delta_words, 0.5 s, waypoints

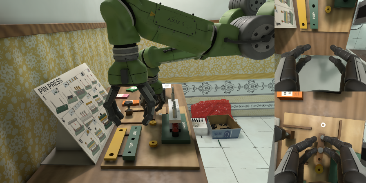R 38 364 884, 0 94 34, 100 0 1, 16, tips 18 -16 147, 18 17 146, -18 17 147, -18 -17 147. L -32 225 485, 0 100 0, 99 0 -12, 52, tips 18 34 147, 18 -34 147, -18 -34 146, -18 34 147. Base. Camera 420, -3 31 95, 100 9 0

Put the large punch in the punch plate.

R right 0 close 16t500513495i500482493m500482493r500518493 L right 0 open 1t500501500i500500500m500500500r500500500 B500500500
